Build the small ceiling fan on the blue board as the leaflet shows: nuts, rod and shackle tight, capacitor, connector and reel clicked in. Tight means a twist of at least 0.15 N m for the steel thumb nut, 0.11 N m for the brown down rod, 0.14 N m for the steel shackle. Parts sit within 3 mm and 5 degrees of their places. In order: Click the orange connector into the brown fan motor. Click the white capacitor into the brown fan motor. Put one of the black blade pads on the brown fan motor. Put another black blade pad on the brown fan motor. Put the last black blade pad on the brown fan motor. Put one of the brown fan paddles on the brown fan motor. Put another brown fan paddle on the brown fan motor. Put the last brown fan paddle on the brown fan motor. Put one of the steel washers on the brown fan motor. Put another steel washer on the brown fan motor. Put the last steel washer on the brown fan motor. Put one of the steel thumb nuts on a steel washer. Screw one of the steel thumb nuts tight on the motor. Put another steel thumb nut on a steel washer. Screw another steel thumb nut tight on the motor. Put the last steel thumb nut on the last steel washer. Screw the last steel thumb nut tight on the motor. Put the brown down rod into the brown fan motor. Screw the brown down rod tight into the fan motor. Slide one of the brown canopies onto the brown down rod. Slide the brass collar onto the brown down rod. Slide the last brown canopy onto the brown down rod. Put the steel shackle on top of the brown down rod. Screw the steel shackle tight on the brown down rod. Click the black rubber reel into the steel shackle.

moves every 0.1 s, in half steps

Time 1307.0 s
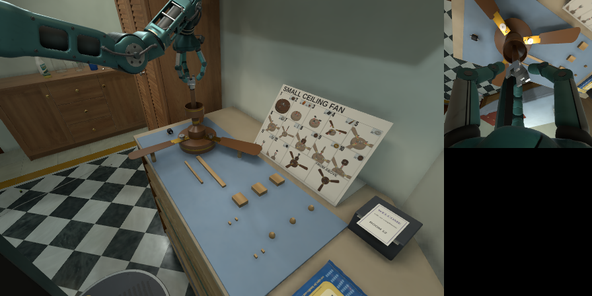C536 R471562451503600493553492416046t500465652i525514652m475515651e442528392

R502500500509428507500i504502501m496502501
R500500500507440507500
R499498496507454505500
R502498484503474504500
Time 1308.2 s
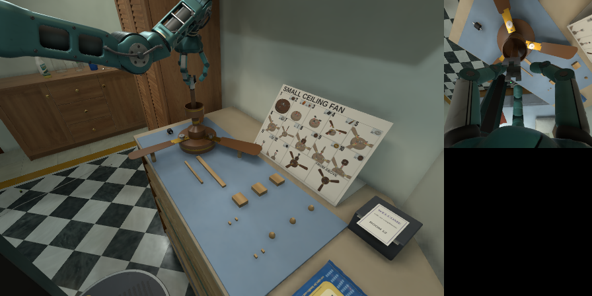C536 R473562448500600500569500428049t500468652i529517653m471517652e445528388

R503500504500552500500t500498500
R504502501500550500500
R504502501500550498500
R504500499500550498500
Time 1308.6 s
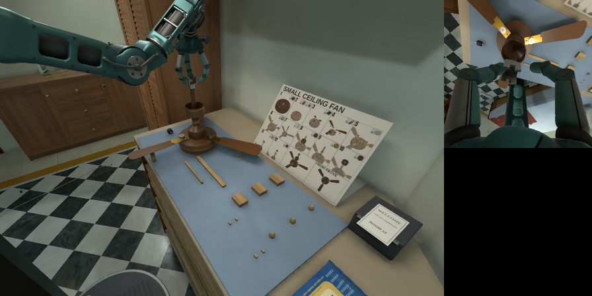C536 R473562449500600500533500406050t500467652i529517653m471517652e442535387

R505500495500550500500t500498501
R505500493500550500500
R503502492500550498500
R501502490500550498500t500501500
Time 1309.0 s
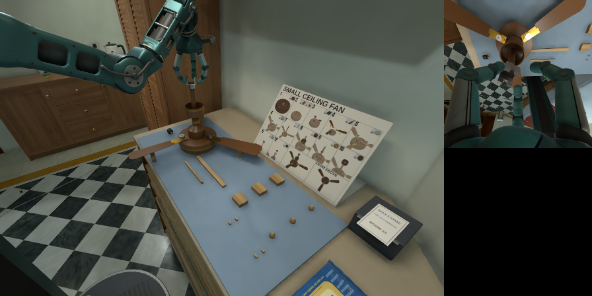C536 R474562448500600500501500400051t500464653i529517653m471517652e439540386

R498500488500548500500
R499500492500530500500t500502499
R500500498t500503499
R495500511500494500500t500503499
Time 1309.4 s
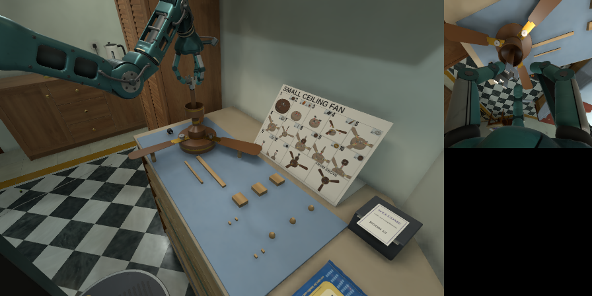C536 R474562446500600501474500404051t500465653i529517653m471517652e437542386

R491500521500482500500t500503499
R487500524500456500500
R489500522500430500500t500500501
R496500513500418500500t500499501
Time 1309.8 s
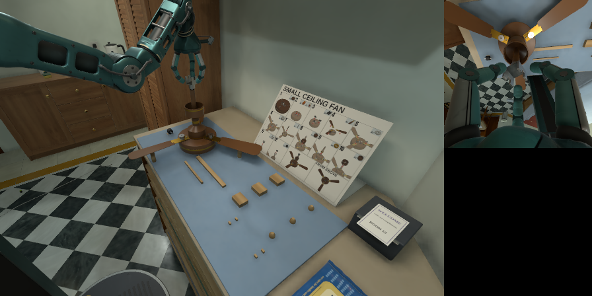C536 R472562451500600500504500400049t500467652i529517653m471517652e438538388

R501500504500416500500
R502498500500416500500
R502498498500416500500
R500498500502416502500
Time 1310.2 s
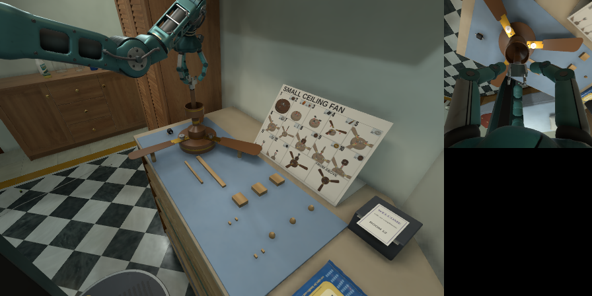C536 R472562451501600499555499417050t500467653i529517653m471517652e443528390

R496500503500420502500
R486498504500450500500
R478498505500482500500
R482502499
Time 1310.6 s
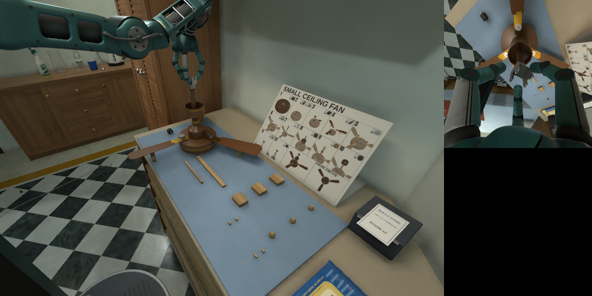C536 R470562452500600500586500450050t500467653i529517653m471517652e445520393

R491500493500504500500
R499500494500524500500
R504500497500546500500
R504502497500558500500
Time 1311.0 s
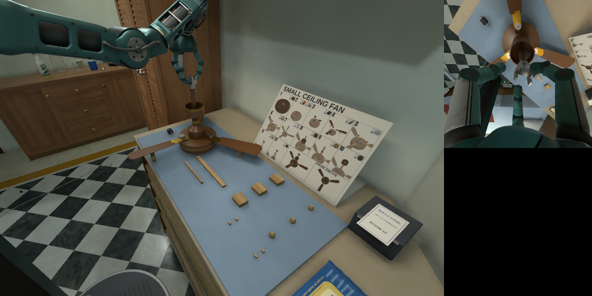C536 R468562451500600500577500436050t500467653i529516653m471517652e443526391

R503502495500560500500
R501500496500560500500
R497500496500560500500
R495500497500560500500
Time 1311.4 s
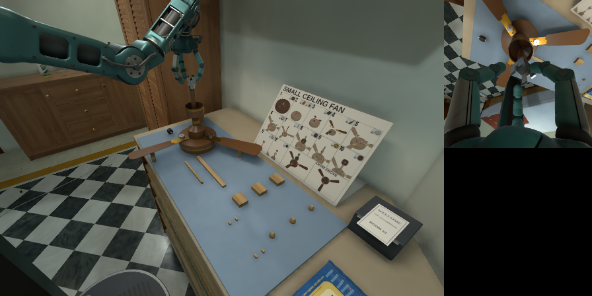C536 R468562451500600500542500409050t500467653i528516653m471517652e440535388

R493500497500558500500
R490500499500558500500i501500500
R488500504500558500500
R489500508500558500500
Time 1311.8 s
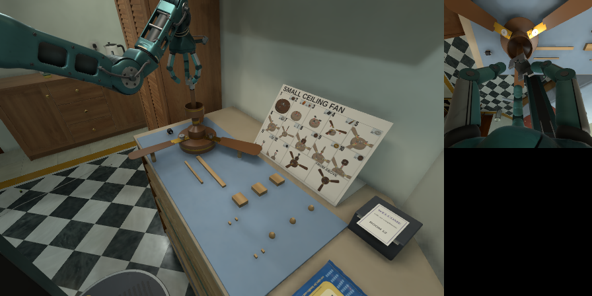C536 R467562451500600500500500400051t500467653i531518653m471517652e435541388

R489500508500554498500i498499499
R493500505500534498500
R498500502i497498499
R512500500500496500500
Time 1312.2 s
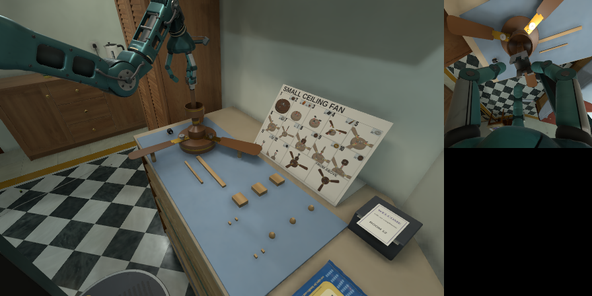C536 R466562452500600500474500403052t500467653i531518653m471517652e432542389

R524498499500484500500i496498499
R528498498500458500500
R524500497500430500500i500500501
R516500498500418500500
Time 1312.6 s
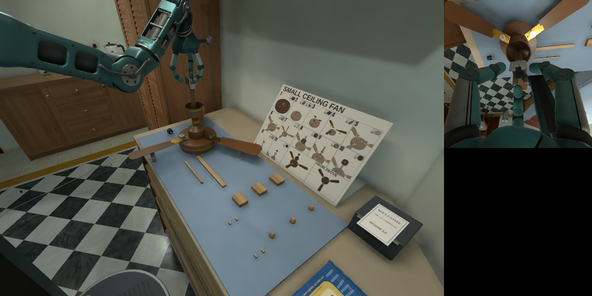C536 R470562451500600500496500400049t500467653i528516652m471517652e438538388

R506500499500414500500
R500500500500414500500
R500500500500416500500
R500498500500416502500
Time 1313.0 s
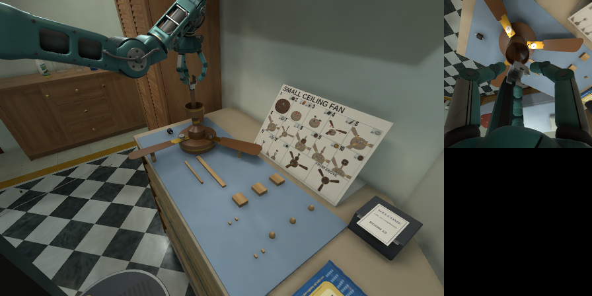C536 R472562451501600500562499421050t500467653i529517653m471517652e443529390

R500498500500420502500
R500498500502450502500
R498500500500482500500
hold
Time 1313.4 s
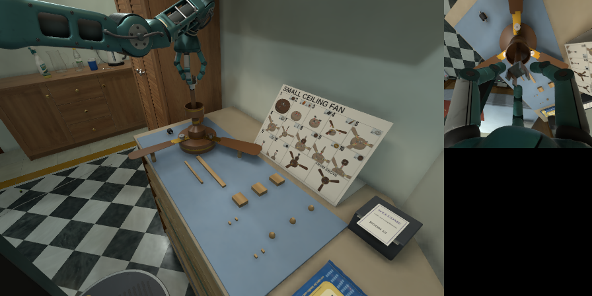C536 R471562451500600500587500450050t500467653i529517653m471517652e446518392

hold
hold
hold
R514500510
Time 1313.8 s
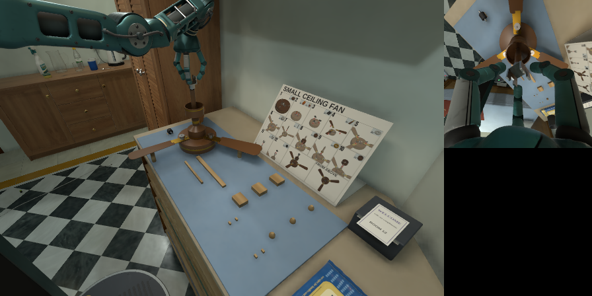C536 R471562452500600500587500450050t500467653i529517653m471517652e446518392

R521500517
R514498516
R501498510502502500500
R497500505502514500500
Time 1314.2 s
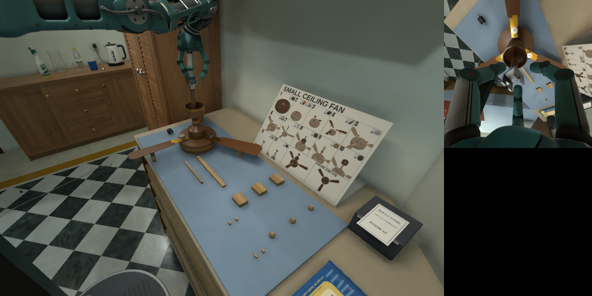C536 R474562454500600500586500449050t500467653i529517653m471517652e447506394

R496502501500528500500
R495500497500536500500
R495500497500542500500
R496502499500552500500
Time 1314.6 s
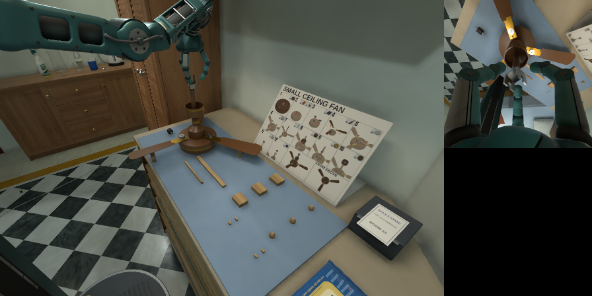C536 R473562454500600500568500426050t500467653i529517653m471517652e445521392

R494500501500558500500
R494500501500558500500
R497500505500558500500
R499500506500560500500
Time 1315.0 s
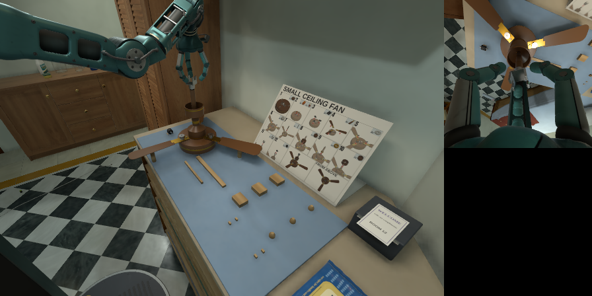C536 R473562454500600500536500407050t500467653i529517653m471517652e442531390

R503500508500560500500
R505502507500560500500
R509500507500560498500
R511500507500558498500m501499500
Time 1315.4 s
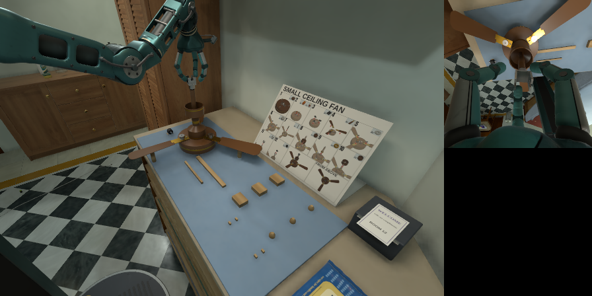C536 R474562455500600500487500401051t500467653i529517653m470517653e438535390

R509500505500542498500
hold
R497500494500500500500m502499500
R490500483500490500500
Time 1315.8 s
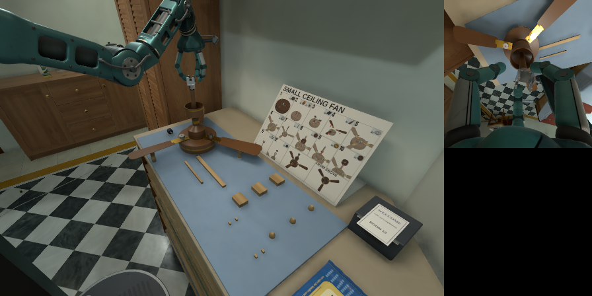C536 R474562455500600501476501403050t500467653i529517653m471517653e437536390

R486502476498466500500
R485502478498436500500
R490498485500418500500
R497498494500414500500m499500500
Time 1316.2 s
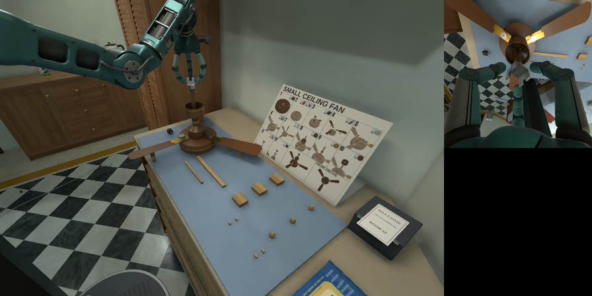C536 R471562451501600500522500403049t500467653i529517653m472516653e439537388

R502500500500416502500
R502500500500416502500
R500500500500416500500
R500500500500416500500
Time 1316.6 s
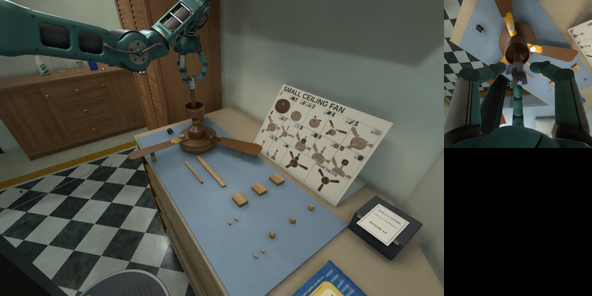C536 R472563451501600500575500434050t500467653i529517653m471517653e444526390

R501498492500440502500
R505498481500474500500
R510500482
R511500490
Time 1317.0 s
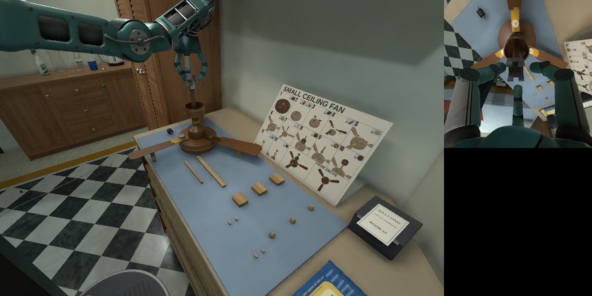C536 R473562448500600500587500450050t500467653i529517653m471517653e446521391

R508500499500518502500
R503500504500542500500
R499500504500556500500
R499500504500560500500
